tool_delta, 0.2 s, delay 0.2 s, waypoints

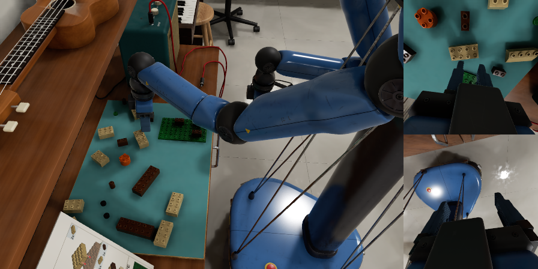R 199 769 761, 0 100 0, 8 0 100, 94. L -172 742 685, -7 100 -3, -14 2 99, 29. Base. Camera 1510, 1 76 65, 100 -1 0

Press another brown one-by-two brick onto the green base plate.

R500500500 L572477512501507483500 B500500500
